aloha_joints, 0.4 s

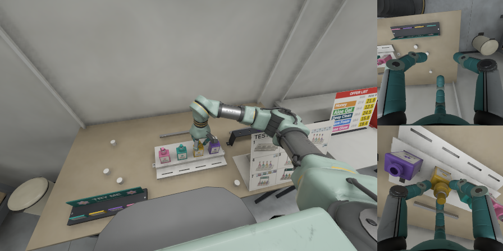R joints 66 33 -77 103 -148 116 121, 470 -147 954, -2 -1 -100, 6 100 -1, 39, tips 0 -27 146, 24 14 146, -24 13 146. L joints 123 83 -96 114 -135 148 89, 335 461 1223, -1 0 -100, -42 91 0, 58, tips 0 37 147, 32 -18 146, -33 -18 147. Torso joints 485. Base. Head -12 48. Camera 103 -14 1519, 66 -14 -74, -21 -98 0
[2.139, 1.449, -1.670, 1.986, -2.354, 2.583, 1.547, 0.41, 0.000, 0.037, 0.147, 0.032, -0.018, 0.146, -0.033, -0.018, 0.147, 1.146, 0.574, -1.340, 1.794, -2.582, 2.032, 2.119, 0.28, 0.000, -0.027, 0.146, 0.024, 0.014, 0.146, -0.024, 0.013, 0.146, 0.485, 0.000, 0.000, 0.000, -0.208, 0.830]

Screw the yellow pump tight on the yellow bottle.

[2.138, 1.449, -1.670, 1.986, -2.354, 2.582, 1.547, 0.41, 0.000, 0.037, 0.146, 0.033, -0.017, 0.147, -0.033, -0.018, 0.146, 1.235, 0.597, -1.474, 1.824, -2.462, 1.876, 1.523, 0.27, 0.000, -0.028, 0.146, 0.024, 0.014, 0.146, -0.024, 0.013, 0.146, 0.485, 0.000, 0.000, 0.000, -0.207, 0.830]
